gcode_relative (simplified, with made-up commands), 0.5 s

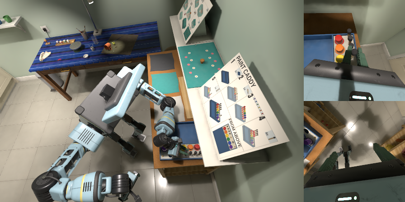R 469 -334 233, 0 0 -100, 0 -100 0, 110. L 648 -10 126, 74 19 -65, 22 -98 -4, 17. Base. Camera 672 -261 1127, -35 41 -84, 87 48 -12

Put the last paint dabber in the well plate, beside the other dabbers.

T2 G91 G1 X1.1 Y0.1 Z-3.9 A0.0 B0.0 C0.0 S12.2
